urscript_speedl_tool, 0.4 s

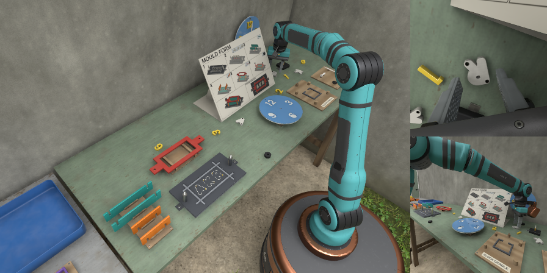R 391 877 1352, 0 100 0, -98 0 22, 47. Camera 910, 1 72 69, 100 -1 0

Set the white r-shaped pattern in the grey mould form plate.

speedl(in_tool([0.000, 0.000, 0.031, 0.00, 0.00, 0.00]), a=5)
rq_move(146)
